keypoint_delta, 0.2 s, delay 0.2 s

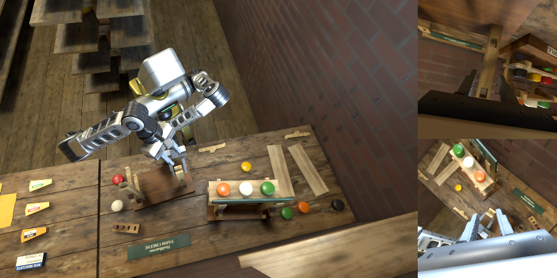R -95 656 249, 40 90 -19, -42 -1 -91, 38. L -102 944 277, 28 48 -83, 95 0 32, 48. Base. Camera 1119, 4 90 43, 100 -4 0

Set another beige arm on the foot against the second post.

R500500500 L496494511501499500501499500 B500500500
